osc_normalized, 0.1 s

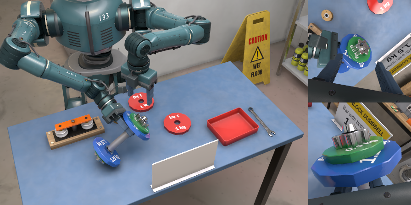R 501 113 126, 69 55 -47, 69 -32 65, 26. L 481 150 276, -1 0 -100, 69 72 0, 68. Base. Camera 1321 56 1056, -71 12 -69, 17 99 0

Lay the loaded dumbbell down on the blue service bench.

[-0.009, 0.046, -0.035, -0.116, -0.022, 0.004, 0.86, 0.000, 0.000, 0.000, 0.000, 0.000, 0.000, -0.23, 0.000, 0.000, 0.000]
